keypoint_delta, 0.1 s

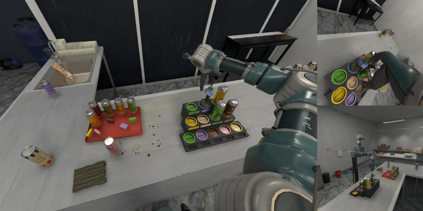R 265 414 548, 9 99 -9, 78 -1 63, 63, tips 15 8 125, 23 86 125, 7 86 125, -10 40 66, -21 39 59. Base. Head -28 46. Camera 719, 0 72 69, 100 0 0

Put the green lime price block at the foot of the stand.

R465505488512499486500500513t500500500i500500500r500500500l500500500 B500500500 E499500
